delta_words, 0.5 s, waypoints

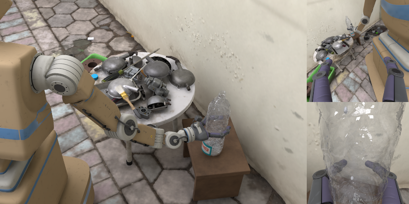R 283 1082 1025, 93 0 36, 36 0 -93, 44, tips 0 -35 145, 0 26 144. L -614 866 1081, 88 45 -16, -27 19 -94, 126, tips 0 75 146, 0 -74 147. Camera 1112, -1 68 73, 100 1 0

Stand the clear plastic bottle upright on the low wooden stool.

R down 6 tipaway 0 close 15t500512498i500484497 L left 1
